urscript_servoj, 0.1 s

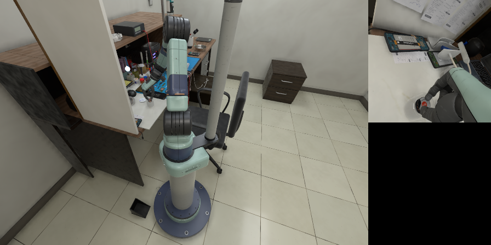R joints 113 36 16 98 32 58 -120, 36 -471 64, 0 0 -100, 100 0 0, 3, tips 15 34 125, 16 60 125, 7 44 67, -10 42 60, -22 40 54. Camera 214 477 698, -31 -66 -68, -91 42 0
servoj([1.9784, 0.6323, 0.2779, 1.7086, 0.5626, 1.0210, -2.0909])
rq_move(246)
set_thumb([0.015, 0.034, 0.125])
set_index([0.016, 0.060, 0.125])
set_middle([0.007, 0.044, 0.067])
set_ring([-0.010, 0.042, 0.060])
set_little([-0.022, 0.040, 0.054])

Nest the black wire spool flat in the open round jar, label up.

servoj([1.9782, 0.6385, 0.2782, 1.7111, 0.5641, 1.0119, -2.0963])
rq_move(254)
set_thumb([0.016, 0.039, 0.124])
set_index([0.017, 0.055, 0.124])
set_little([-0.021, 0.040, 0.055])
